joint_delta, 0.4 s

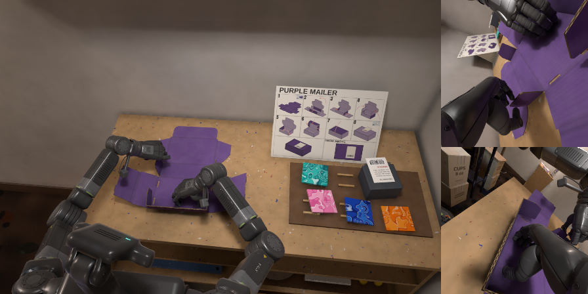R joints 55 21 -50 81 77 -78 -47, 495 -36 17, 0 0 -100, 1 100 0, 63, tips 16 8 124, 21 88 125, 4 84 125, -13 86 122, -28 88 109. L joints 63 19 -43 56 71 -62 -78, 676 119 53, 47 3 -88, -8 100 -1, 9, tips 17 -30 107, 18 -64 108, 6 -43 75, -10 -40 66, -22 -39 60. Torso joints 275. Base. Camera -199 -300 1241, 62 11 -77, 12 -99 -5

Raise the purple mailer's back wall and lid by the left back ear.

R493499491489490503494497t499502500i500497501m500501501r500500500 L494494501484501510485493t501496500i501508500m500500500r500500499l500500500
